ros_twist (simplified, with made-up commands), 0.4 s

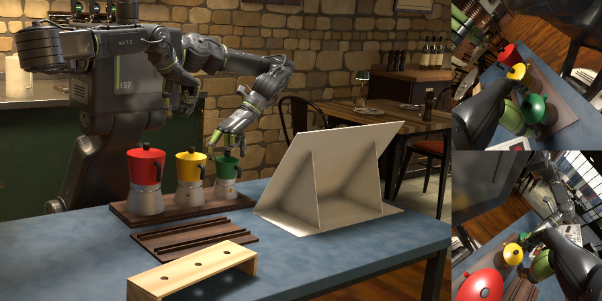R 250 27 278, 0 1 -100, -18 98 1, 40, tips 15 19 124, 24 74 125, 7 74 125, -10 40 66, -21 39 59. L 267 197 143, -1 1 -100, 14 99 1, 85, tips 15 3 124, 23 -97 125, 6 -97 125, -10 -40 66, -21 -39 60. Base. Camera 1456 -806 567, -74 62 -26, 63 78 6

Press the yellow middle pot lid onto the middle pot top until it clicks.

right_twist: {linear: {x: 0.000, y: 0.000, z: 0.000}, angular: {x: 0.00, y: 0.00, z: 0.00}}
right_gripper: {position: 0.039}
right_thumb: {thumb_x: 0.000, thumb_y: 0.000, thumb_z: 0.000}
right_index: {index_x: 0.000, index_y: 0.000, index_z: 0.000}
right_middle: {middle_x: 0.000, middle_y: 0.000, middle_z: 0.000}
right_ring: {ring_x: 0.000, ring_y: 0.000, ring_z: 0.000}
right_little: {little_x: 0.000, little_y: 0.000, little_z: 0.000}
left_twist: {linear: {x: -0.001, y: -0.001, z: -0.052}, angular: {x: 0.00, y: 0.00, z: 0.00}}
left_gripper: {position: 0.083}
left_thumb: {thumb_x: 0.000, thumb_y: -0.010, thumb_z: 0.000}
left_index: {index_x: 0.000, index_y: 0.009, index_z: 0.000}
left_middle: {middle_x: 0.000, middle_y: 0.008, middle_z: 0.000}
left_ring: {ring_x: 0.000, ring_y: 0.000, ring_z: 0.000}
left_little: {little_x: 0.000, little_y: 0.000, little_z: 0.000}
cmd_vel: {linear: {x: 0.000, y: 0.000}, angular: {z: 0.000}}
